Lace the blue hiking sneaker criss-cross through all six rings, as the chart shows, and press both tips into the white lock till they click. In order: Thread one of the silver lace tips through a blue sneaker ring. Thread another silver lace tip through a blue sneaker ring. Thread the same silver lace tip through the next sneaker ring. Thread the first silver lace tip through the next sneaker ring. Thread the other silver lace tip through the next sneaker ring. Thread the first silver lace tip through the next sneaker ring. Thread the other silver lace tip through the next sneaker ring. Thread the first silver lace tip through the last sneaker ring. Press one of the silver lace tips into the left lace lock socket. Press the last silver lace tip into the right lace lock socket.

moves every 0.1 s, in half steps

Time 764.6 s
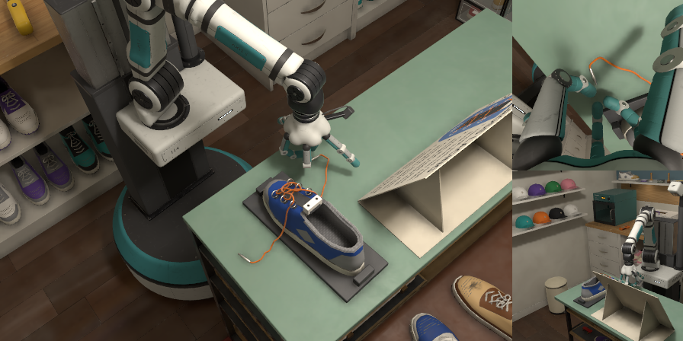C555 R513770451502600500435501424018t500483632i612464629m510514632r490513632l388464630e429677502

R503490436490408497500
R501492446490422499500
R500494460492444498500
R499496478494468498500
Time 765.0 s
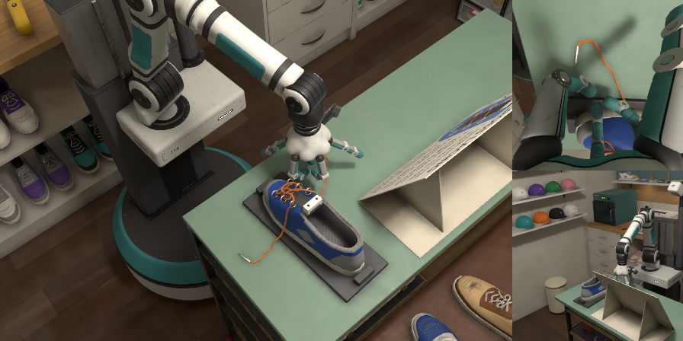C555 R514769439505600495491496401018t500483632i612464629m510514632r490513632l388464630e432678499

R498496492498488500500
hold
hold
hold
R498502508500482502500t500502500m499499500r501499500
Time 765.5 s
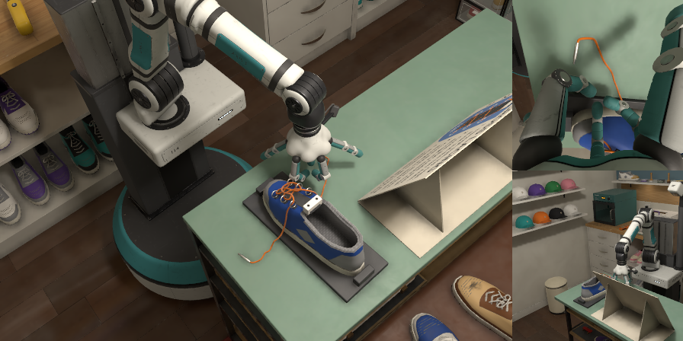C555 R514768438505600495493495400018t500483632i612464629m510514632r490513632l388464630e432678499

R501504520500462504500t500502499i499500501m499499499r501499499l501500501
R504508532502440506500t500503498i495502505m498498498r502498498l505501504
R506510538504426506500t500500501i501500500m500499500r501500500l500500499
R506508534504436506500m500500501
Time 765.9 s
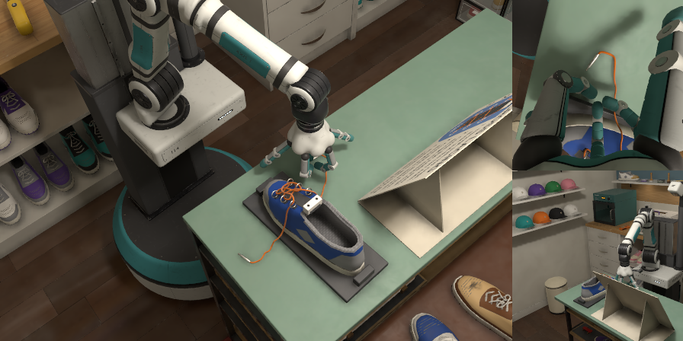C555 R515770443502600497529497404014t500485631i611464631m509512631r491512631l390464632e433678500

R501504524504456504500t500499501
R499502512502476502500i502499498r500500501l498500499
R498500504l500500501
Rl500500501
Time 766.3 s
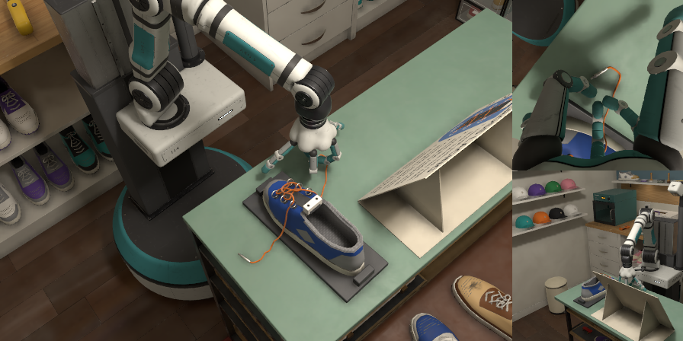C555 R516772448500600500555500417015t500485632i612464630m509513632r491513633l387463629e434679500

hold
hold
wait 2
R498496500
hold
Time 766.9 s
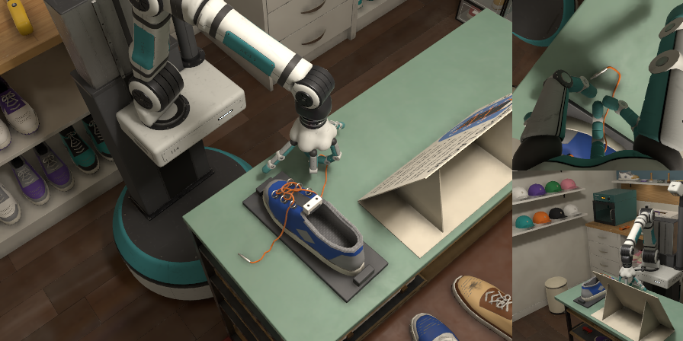C555 R516771448500600500555500416015t500485632i613463629m509513633r491513633l388464630e434679500

Rl499500499
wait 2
R501504510
R507510520l498499498
R512518529
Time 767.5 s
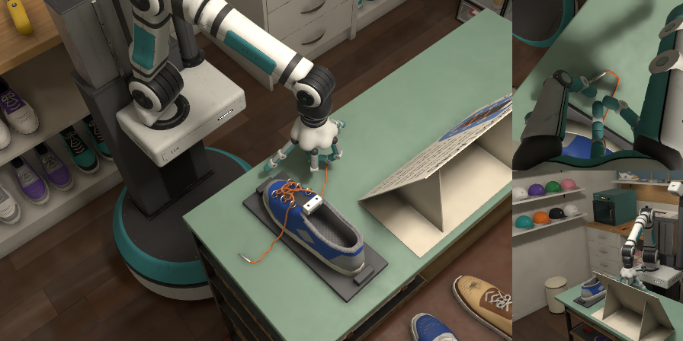C555 R517773450500600500555500416015t500485632i613463629m509513633r491513633l388464631e434679500

R512524535
R507524526502502500500l500500499
R503520512
R498516502
